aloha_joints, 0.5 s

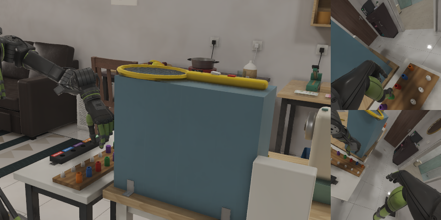R joints 89 36 -62 113 -117 104 -114, 482 -125 288, 0 0 -100, 100 0 0, 96, tips 15 -12 123, 21 106 124, 4 106 125, -13 107 122, -28 104 102. L joints 66 19 -51 67 42 -70 22, 672 116 113, 2 -1 -100, -97 23 -2, 19, tips 15 -23 124, 15 -70 126, 6 -44 74, -10 -40 66, -21 -39 60. Torso joints 341. Base. Camera 1472 -647 538, -55 79 -27, 81 58 4
[1.154, 0.327, -0.897, 1.162, 0.731, -1.224, 0.389, 0.20, 0.015, -0.023, 0.124, 0.015, -0.070, 0.126, 0.006, -0.044, 0.074, -0.010, -0.040, 0.066, -0.021, -0.039, 0.060, 1.558, 0.636, -1.083, 1.975, -2.034, 1.813, -1.991, 1.00, 0.015, -0.012, 0.123, 0.021, 0.106, 0.124, 0.004, 0.106, 0.125, -0.013, 0.107, 0.122, -0.028, 0.104, 0.102, 0.341, 0.000, 0.000, 0.000]

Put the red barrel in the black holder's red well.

[1.126, 0.323, -0.903, 1.146, 0.715, -1.177, 0.378, 0.20, 0.015, -0.023, 0.124, 0.015, -0.070, 0.126, 0.006, -0.044, 0.075, -0.010, -0.040, 0.066, -0.021, -0.039, 0.060, 1.558, 0.637, -1.083, 1.975, -2.034, 1.813, -1.991, 1.00, 0.015, -0.012, 0.123, 0.021, 0.106, 0.124, 0.004, 0.106, 0.125, -0.013, 0.107, 0.122, -0.028, 0.104, 0.102, 0.341, 0.000, 0.000, 0.000]
